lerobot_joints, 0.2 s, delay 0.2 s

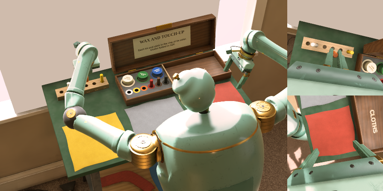R joints 103 74 -56 122 158 -122 5, 443 -283 936, 0 34 -94, 100 1 1, 110. L joints 108 44 -65 78 105 -110 66, 718 325 921, 43 2 -90, 1 -100 -2, 14. Torso joints 130. Base. Camera -763 533 2272, 66 -22 -72, -33 -94 -2
{"right_j1.pos": 103.2, "right_j2.pos": 74.1, "right_j3.pos": -55.8, "right_j4.pos": 121.8, "right_j5.pos": 158.0, "right_j6.pos": -121.5, "right_j7.pos": 4.7, "right_grip.pos": 100, "left_j1.pos": 107.6, "left_j2.pos": 44.1, "left_j3.pos": -65.5, "left_j4.pos": 78.1, "left_j5.pos": 104.8, "left_j6.pos": -110.4, "left_j7.pos": 65.6, "left_grip.pos": 12, "t1.pos": 129.6, "forward.pos": 0.0, "left.pos": 0.0, "turn_left.pos": 0.0}

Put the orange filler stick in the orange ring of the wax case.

{"right_j1.pos": 103.2, "right_j2.pos": 74.1, "right_j3.pos": -55.8, "right_j4.pos": 121.8, "right_j5.pos": 158.0, "right_j6.pos": -121.5, "right_j7.pos": 4.6, "right_grip.pos": 100, "left_j1.pos": 109.4, "left_j2.pos": 47.4, "left_j3.pos": -69.1, "left_j4.pos": 96.2, "left_j5.pos": 110.6, "left_j6.pos": -114.7, "left_j7.pos": 83.5, "left_grip.pos": 7, "t1.pos": 129.6, "forward.pos": 0.0, "left.pos": 0.1, "turn_left.pos": 0.0}
